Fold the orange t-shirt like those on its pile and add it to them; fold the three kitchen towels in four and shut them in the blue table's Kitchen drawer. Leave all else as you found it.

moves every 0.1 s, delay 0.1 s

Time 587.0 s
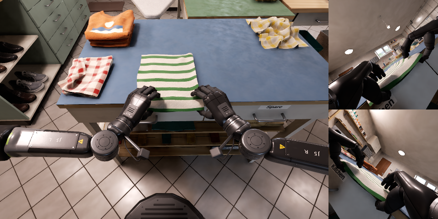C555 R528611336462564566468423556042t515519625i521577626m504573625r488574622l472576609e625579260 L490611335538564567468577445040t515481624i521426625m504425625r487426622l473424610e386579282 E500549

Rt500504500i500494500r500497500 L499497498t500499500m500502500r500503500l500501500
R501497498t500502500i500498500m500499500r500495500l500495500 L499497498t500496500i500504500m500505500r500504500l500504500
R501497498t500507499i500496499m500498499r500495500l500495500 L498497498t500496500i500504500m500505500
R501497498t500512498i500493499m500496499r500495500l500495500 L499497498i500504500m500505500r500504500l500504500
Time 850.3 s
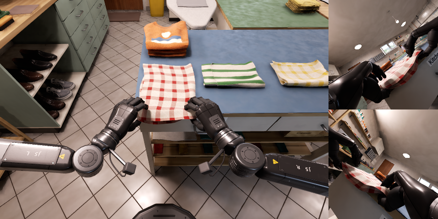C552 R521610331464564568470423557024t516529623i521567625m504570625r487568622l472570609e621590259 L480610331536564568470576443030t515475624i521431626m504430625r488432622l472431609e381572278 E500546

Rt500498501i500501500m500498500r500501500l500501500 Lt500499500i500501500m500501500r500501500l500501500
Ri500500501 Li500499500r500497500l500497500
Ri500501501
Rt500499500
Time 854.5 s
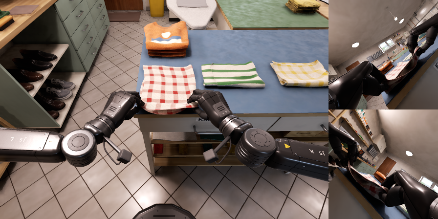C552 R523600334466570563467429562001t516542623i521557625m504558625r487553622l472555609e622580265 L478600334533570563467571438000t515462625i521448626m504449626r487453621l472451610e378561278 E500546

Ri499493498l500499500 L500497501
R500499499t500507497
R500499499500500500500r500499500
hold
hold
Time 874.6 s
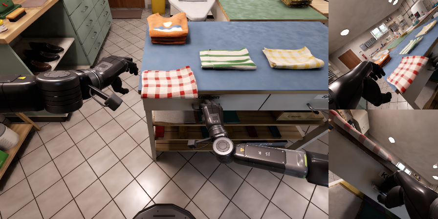C552 R541638356495567574495426567007t515535625i521557626m504558625r488559622l473560610e610593272 L471586345521587545463550422050t515486624i521421625m504421625r487420622l472419609e379540278 E500546

Rt500506500m500495500r500495500l500494500
Rt500501499m500495499r500495500l500495500
Rt501513495i499491497m500497498r500498499l500496500
Rt502525489i499484494m500495496r500496498
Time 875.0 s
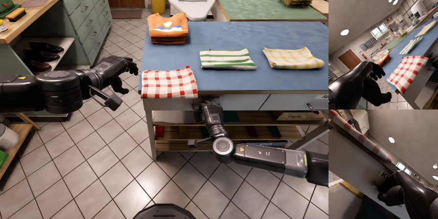C552 R541638356495567574495426567003t515537625i521556626m504555626r487556622l472553610e610593272 L471586345521587545463550422050t515486624i521421625m504421625r487420622l472419609e379540278 E500546

Rt504534483i498480491m500492495r501494497
Rt504532484r501495498l501498499
hold
Rl499498499
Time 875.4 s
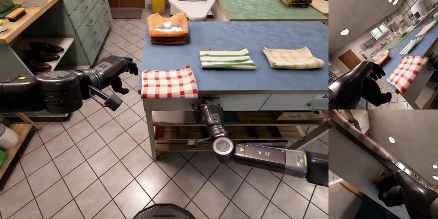C552 R541638356495567574495426567000t517539624i529553625m504553624r488554621l474552609e610593271 L471586345521587545463550422050t515486624i521421625m504421625r487420622l472419609e378540277 E500546

Ri491483492m501496498
Rl499499500
hold
Rr500496498l501497499
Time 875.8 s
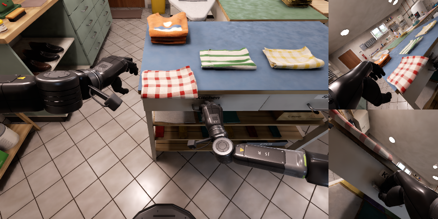C552 R541638356496567574494426567000t515540624i519553625m505553624r488554621l472552609e610594272 L471586345521587545463550422050t515486624i521421625m504421625r487420622l472419609e379540277 E500546

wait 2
R500496489
R500496480
R500496474
R500496474
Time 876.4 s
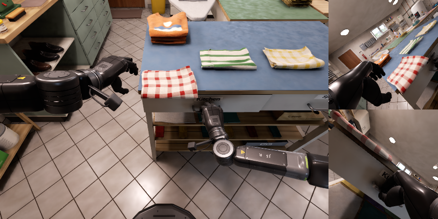C552 R541638351496568574494426567000t515540624i519553625m505553624r487554621l472552609e612594269 L471586345521587545463550421050t515486624i521421625m504421625r487420622l472419609e379540277 E500546

R500497474
R500497474e506499491
R500497473e506499491
R500497474e506499491
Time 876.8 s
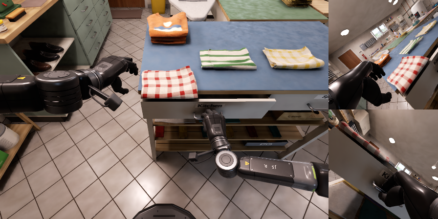C552 R541639342496567574494426567000t515540624i519553625m505553624r487554621l472552609e614594265 L471586345521587545463550422050t515486624i521421625m504421625r487420622l472419609e379540277 E500546

R500497474e506501490
R500497474e505501490
R500497473e505501489
R500497473e505501489
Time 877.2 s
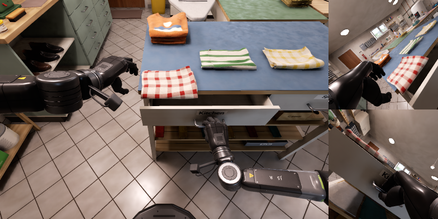C552 R541639333496567574494426567000t515540624i519553625m505553624r487554621l472552609e616595262 L471586345521587545463550421050t515486624i521421625m504421625r487420622l472419609e379540277 E500546

R500497474e505502490
R500497474e504502490
R500498474e504502490
R500498475
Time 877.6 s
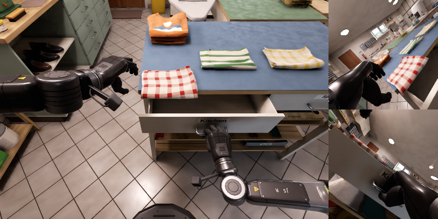C552 R541639323496567574494426567000t515540624i519553625m505553624r487554621l472552609e617595258 L471586345521587545463550422050t515486624i521421625m504421625r487420622l472419609e379540277 E500546

R500498483
R500497491
hold
hold
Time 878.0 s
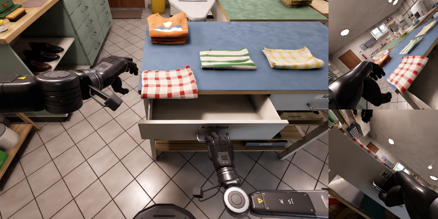C552 R541639318496567574494426567000t515540624i519553625m505553624r487554621l472552609e618596257 L471586345521587545463550422050t515486624i521421625m504421625r487420622l472419609e379540278 E500546

hold
R500498490
R500498481
R500498474
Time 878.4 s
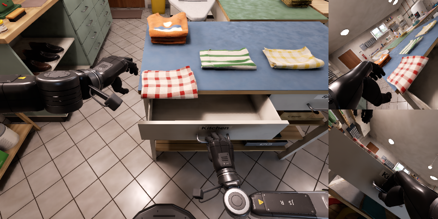C552 R541639316496567574494426567000t515540623i519553625m505553624r487554621l472552609e618596255 L471586345521587545463550421050t515486624i521421625m504421625r487420622l472419609e379540277 E500546

R500497474
R500498475
R500498475e502501492
R500498474t504529485i500483492m499496498r501495498e502501493
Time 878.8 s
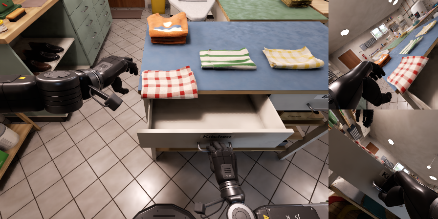C552 R541639307496567574494426567000t515540623i519553625m505553624r487554621l472552609e619597252 L471586345521587545463550422050t515486624i521421625m504421625r487420622l472419609e379540278 E500546

R500498474
R499498474i498484493m500497499
R498498474t502530485i493488494l499498499
R498498475
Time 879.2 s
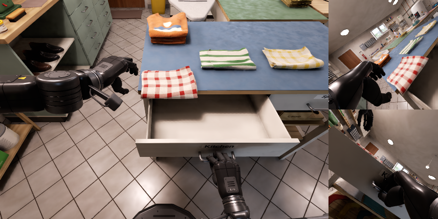C552 R541639298496567574495426567000t516540623i523553625m504553624r488554621l473552609e619599248 L471586345521587545463550422050t515486624i521421625m504421625r487420622l472419609e378540278 E500546

R499497477i497485493l500497499
R500497484
hold
hold
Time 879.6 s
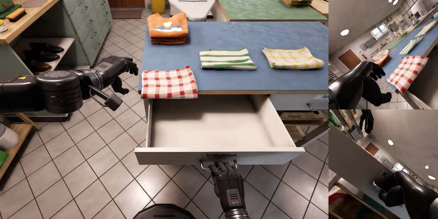C552 R541639292496567574494426567000t515540623i523553625m504553624r488554621l472552609e619600246 L471586345521587545463550422050t515486624i521421625m504421625r487420622l472419609e379540278 E500546

hold
Rt502515494i498492497m500499499r500498499l501499500
Rt501500500i500500501m500501500r500500501l500500501
Rt500499500i500501500r500501500l500501500
Rt500499500i500501500m500502500r500502500
Rt500500499i500502499m500502500r500503499l500503499
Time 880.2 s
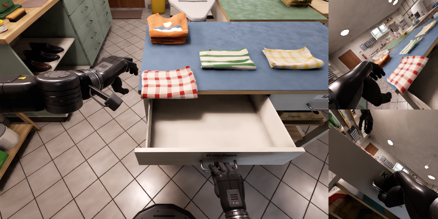C552 R541638292495567574495426567003t515537624i523555626m504554624r488555621l472553609e619599246 L471586345521587545463550422050t515486624i521421625m504421625r487420622l472419609e379540278 E500546

Rt500499499i500503499m500503500r500503500l499504500
Rt500496499i500506499m500505500r500505500l501506500
Rt500495500i499505500l500507500
Ri498504501m500504501r500503500l500507500
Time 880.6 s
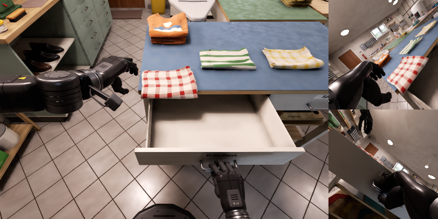C552 R541638292495567574495426567011t515533623i523560625m504559624r488560621l473559609e619599246 L471586345521587545463550422050t515486624i521421625m504421625r487420622l472419609e379540278 E500546

Rt500499501r500502500
Rt500494501i499507501m500508501r500507500l500508500
R500499499i500507500r500508500l500507500
R500498499t500495500
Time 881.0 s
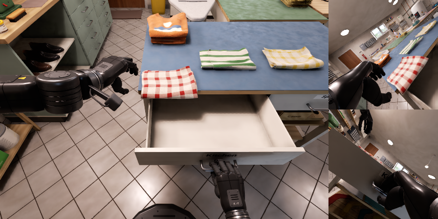C552 R541638292495567574495426567023t515528624i521566626m504566625r488566621l472568609e619599246 L471586345521587545463550422050t515486624i521421625m504421625r487420622l472419609e379540278 E500546

hold
R500497498t500498500m500501500l500502500
R501494493
R501490489i499501500m500501500r500501500
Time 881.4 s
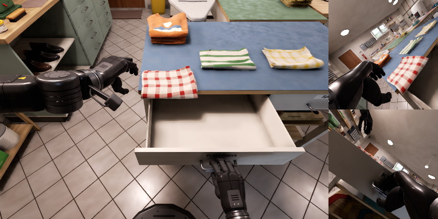C552 R541637290495567574495426567028t515525624i522568625m504568626r488569621l472571609e620599245 L471586345521587545463550422050t515486624i521421625m504421625r487420622l472419609e379540278 E500546

R501486488
R500482491e503496499
R499477493e503495500
R499479496e503496500
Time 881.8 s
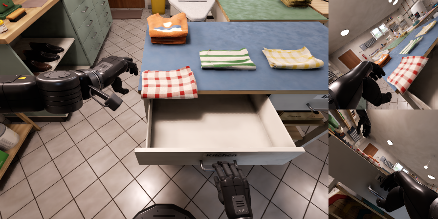C552 R541631287495567574495426567029t515525624i521569626m504569626r488570621l472572609e621598244 L471586345521587545463550422050t515486624i521421625m504421625r487420622l472419609e379540278 E500546

R499487498
hold
hold
hold
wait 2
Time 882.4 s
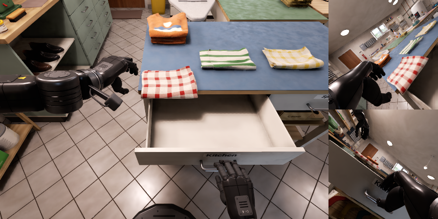C552 R541627286495567574495426567029t515525624i521569626m504569626r488570621l472572609e621597244 L471586345521587545463550422050t515486624i521421625m504421625r487420622l472419609e379540278 E500546

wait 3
R499497501e501498492 L500496500e498508499
R499490501501500500500e503493476 L500489499e496520497
R500481500e503484463 L500479499501500500500e496524494
R501473498e503477459 L499472499e498520493
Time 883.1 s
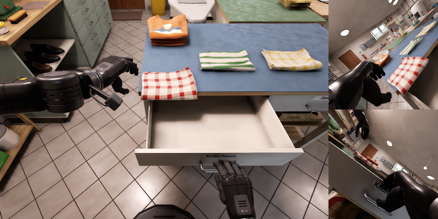C551 R541627288495567574495425567029t515525624i521569626m504569626r488570621l472572609e622598238 L471585346521587545463550422050t515486624i521421625m504421625r487420622l472419609e377550278 E500546

R500469499e501476462 L499469499e501515493
R500472500e499478467 L499473500e503511494
R500476501e498479471 L500477501e505510495
R500481500e496480471 L500482502e507511495
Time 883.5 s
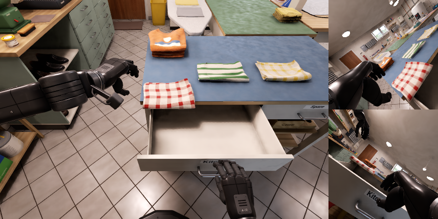C549 R541627293495567574495425566029t515525624i521569626m504569626r488570621l472572609e622600229 L471585351521586546463550422050t515486624i521421625m504421625r487420622l472419609e378565281 E500546

R500487500e494484470 L500489502e508516494
R500495500499500500500e495492476 L500496501499500500500e507518496
Re497499487
hold
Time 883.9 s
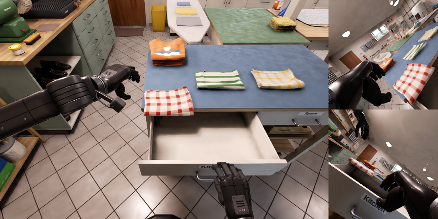C548 R541630295495567574495426567029t515525624i521569626m504569626r488570621l472572609e620602223 L471589354521587545463549421050t515486624i521421625m504421625r487420622l472419609e381576281 E500546

hold
hold
R503497503503497500500t500498500i500501500m500502500r500501500l500501500 L502504500502500499500i500499500m500499500r500499500l500499500
R506495506505493501500i500502500r500502500l500502500 L503509499504501498500t500502500i500498500m500498500r500498500l500498500
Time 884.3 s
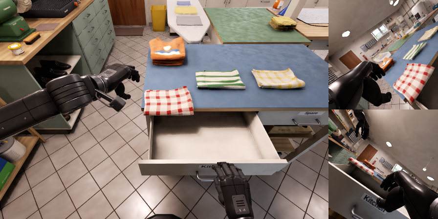C548 R541630295494566574495425566030t515524624i521570626m504569626r488570621l472572609e621601223 L471588353521586546463550422050t515486624i521421625m504421625r487420622l472418609e381576281 E500546

R507494510505491501500m500502500 L505513499505502497500
R507494513505491501500t501498500i500502500m500502500l500502500 L505513499505502497500i500498500m500498500r500498500l501498500
R506494516505491501500r500501500 L506514499505502497500
R506495518505491501500t500498500i500501500m500502500r500502500l500502500 L506514498505502498500t500502500i500498500m500498500r500498500l500498500
